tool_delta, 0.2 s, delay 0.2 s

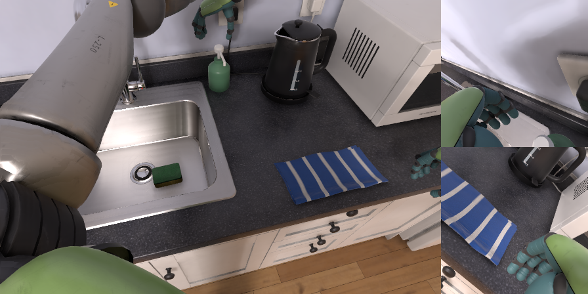R 464 480 276, 0 100 -1, -34 1 94, 34, tips 15 22 124, 21 72 125, 4 71 125, -12 71 121, -28 74 109. L -13 361 720, 2 100 8, 95 1 -32, 62, tips 15 -8 124, 21 -86 125, 4 -85 126, -12 -86 122, -28 -88 110. Camera 1445, 0 78 62, 100 0 0

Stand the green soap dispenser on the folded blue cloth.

R500500500500500500501t500500500i500500500m500501499r500500500l499501500 L508508547501504500501t500500500i499499499m500500500r500500500l499498499
